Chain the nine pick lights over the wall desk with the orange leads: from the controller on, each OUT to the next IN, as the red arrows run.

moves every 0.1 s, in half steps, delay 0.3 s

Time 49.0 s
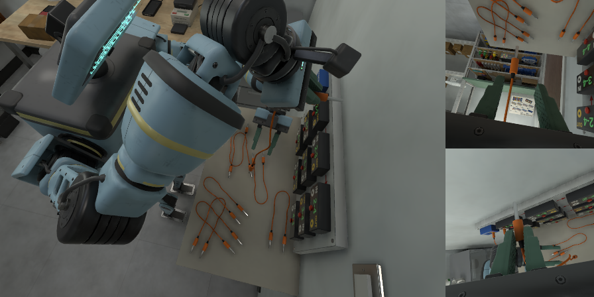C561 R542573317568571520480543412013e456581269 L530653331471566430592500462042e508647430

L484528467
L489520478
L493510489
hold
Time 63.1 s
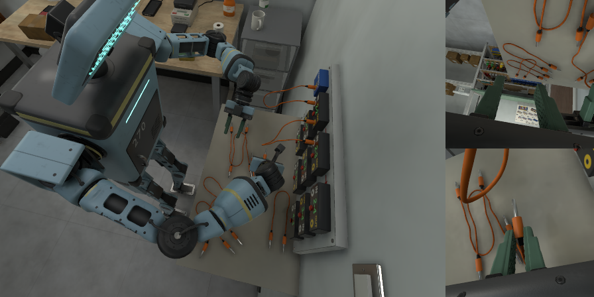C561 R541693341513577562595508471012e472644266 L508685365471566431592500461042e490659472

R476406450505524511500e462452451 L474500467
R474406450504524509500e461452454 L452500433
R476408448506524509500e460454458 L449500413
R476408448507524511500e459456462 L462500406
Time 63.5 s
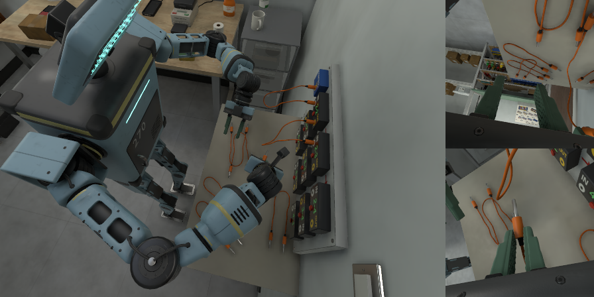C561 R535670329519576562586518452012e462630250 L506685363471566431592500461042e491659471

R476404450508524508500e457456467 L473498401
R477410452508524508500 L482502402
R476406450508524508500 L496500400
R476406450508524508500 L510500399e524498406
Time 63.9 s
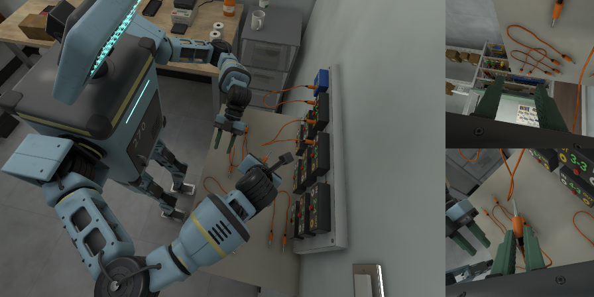C561 R530652319525575561575525439012e455622243 L498685345471566431592500461042e496662460

R476408450508526506500 L523500402e519492405
R476408450508526506500 L532500407e512492407
R476406450508524506500 L539500409e505490406
R477408452510524506500 L541500411
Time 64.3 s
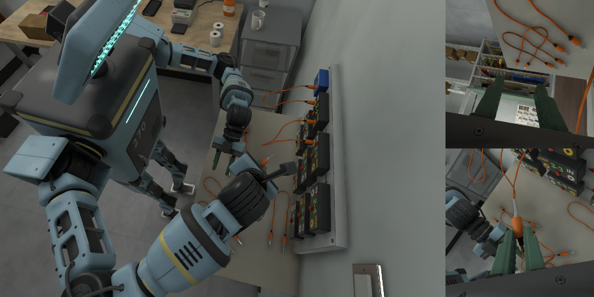C561 R525631308532572561561533428012e446615237 L498685323470566431592500461042e502663439

R480420457510522506500 L538500424
R484436467507516505500 L529500440
R492464481502508502500 L519500467
R499488494500504500500e492490500
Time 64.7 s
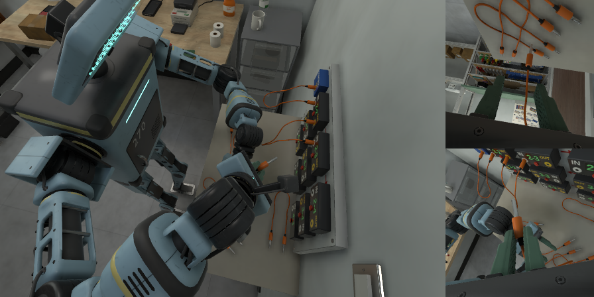C561 R519609296541570559543542420012e436606233 L507685302470566431592501461042e504660414

hold
R500500502
hold
hold
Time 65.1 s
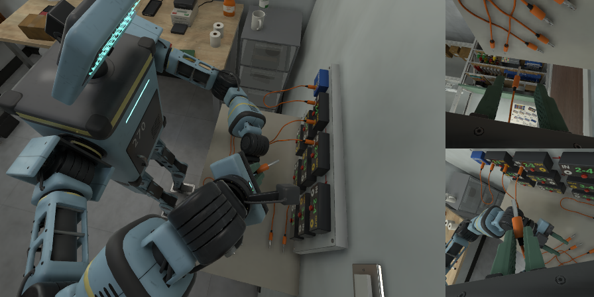C561 R518604293543569558539543419012e435604233 L509685297470566431592500461042e503659409

hold
hold
hold
hold
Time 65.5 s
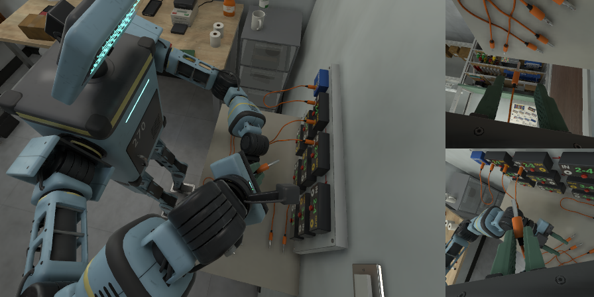C561 R518605294543569558539543419012e434604233 L509685297471566431592500461042e503659409

hold
hold
hold
hold
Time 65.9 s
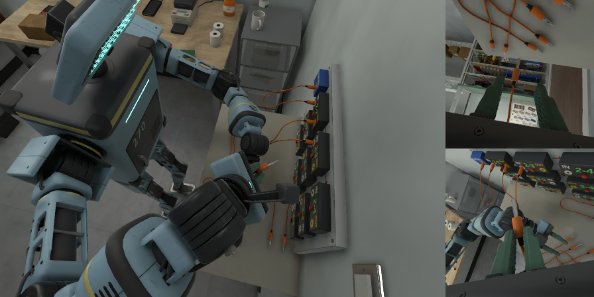C561 R518605294543569558539543419012e434604233 L509685297471566431592500461042e503659409

hold
hold
hold
hold
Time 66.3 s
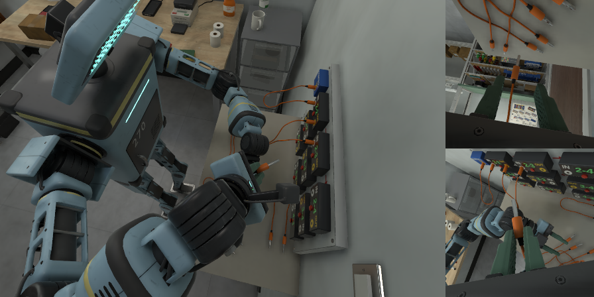C561 R518605294543569558539543419012e434604233 L509685297471566431592500461042e503659409

hold
hold
hold
hold
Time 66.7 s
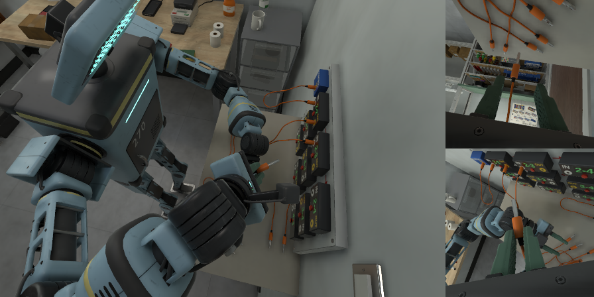C561 R518605294543569558539543419012e434604233 L509685297471566431592500461042e503659409

hold
hold
hold
hold
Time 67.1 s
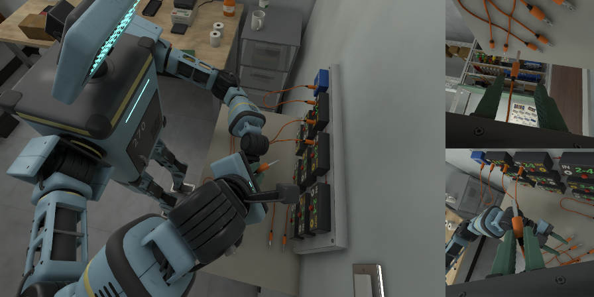C561 R518605294543569558539543419012e434604233 L509685297471566431592500461042e503659409

hold
hold
hold
hold
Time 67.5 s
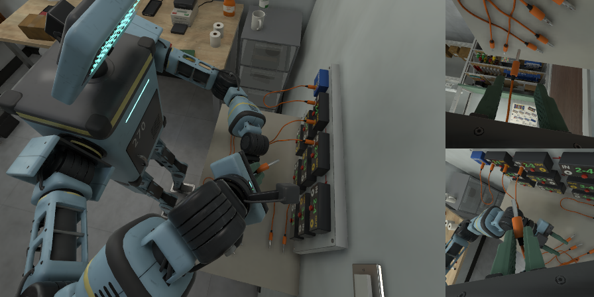C561 R518605294543569558539543419012e434604233 L509685297471566431592500461042e503659409

hold
hold
hold
hold
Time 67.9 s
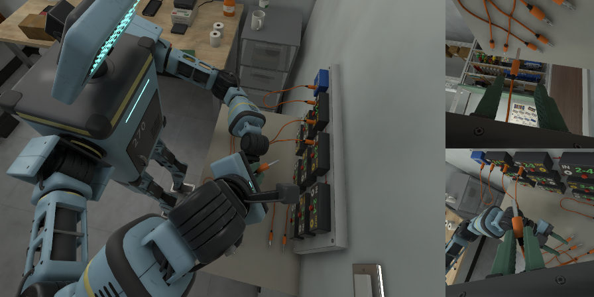C561 R518605294543569558539543419012e434604233 L509685297471566431592500461042e503659409

hold
hold
hold
hold
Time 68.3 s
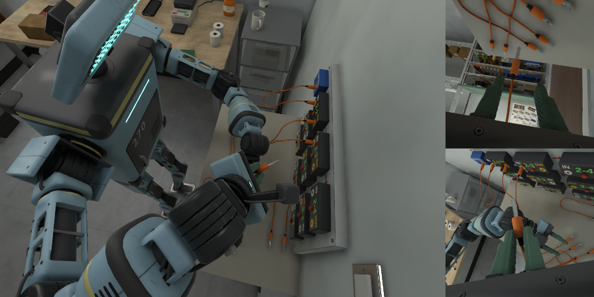C561 R518605294543569558539543419012e434604233 L509685297471566431592500461042e503659409

hold
hold
hold
hold
